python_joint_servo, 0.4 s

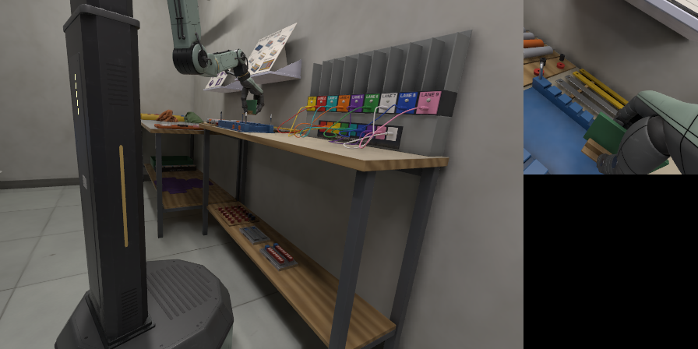R joints -24 7 102 -14 -74 34, 595 206 957, 2 12 -99, 99 -13 0, 21, tips 20 36 148, 27 74 150, 5 77 150, -17 74 146. Torso joints 792. Base. Camera -312 -827 934, 69 69 -23, 72 -69 7
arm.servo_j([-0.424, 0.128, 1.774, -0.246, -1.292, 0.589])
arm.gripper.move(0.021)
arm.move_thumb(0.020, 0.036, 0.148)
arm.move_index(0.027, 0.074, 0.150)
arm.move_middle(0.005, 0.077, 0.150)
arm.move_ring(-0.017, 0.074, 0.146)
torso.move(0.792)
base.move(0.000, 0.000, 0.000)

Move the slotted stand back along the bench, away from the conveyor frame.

arm.servo_j([-0.283, 0.032, 1.895, -0.132, -1.283, 0.408])
arm.gripper.move(0.006)
arm.move_thumb(0.019, 0.051, 0.144)
arm.move_index(0.027, 0.065, 0.147)
arm.move_middle(0.005, 0.074, 0.148)
arm.move_ring(-0.016, 0.071, 0.145)
